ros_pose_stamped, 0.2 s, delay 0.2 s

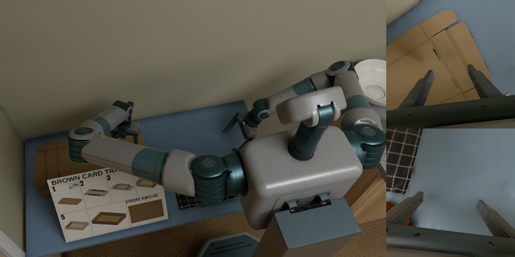R 506 -20 46, 1 45 -90, 100 0 2, 128. L 586 452 69, 2 3 -100, -36 -93 -3, 80. Base. Camera -386 438 1550, 55 -17 -82, -24 -97 4
right_pose: {position: {x: 0.5060, y: -0.0202, z: 0.0455}, orientation: {x: -0.685, y: -0.691, z: -0.167, w: 0.157}}
right_gripper: {position: 0.1279}
left_pose: {position: {x: 0.5857, y: 0.4524, z: 0.0692}, orientation: {x: -0.983, y: 0.184, z: -0.008, w: 0.015}}
left_gripper: {position: 0.0804}
base: {forward: 0.0000, left: 0.0000, turn_left: 0.000}

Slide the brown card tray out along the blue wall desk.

right_pose: {position: {x: 0.5056, y: -0.0239, z: 0.0483}, orientation: {x: -0.682, y: -0.689, z: -0.181, w: 0.168}}
right_gripper: {position: 0.1280}
left_pose: {position: {x: 0.5868, y: 0.4917, z: 0.0692}, orientation: {x: -0.942, y: 0.335, z: -0.002, w: 0.001}}
base: {forward: -0.0001, left: 0.0000, turn_left: 0.000}
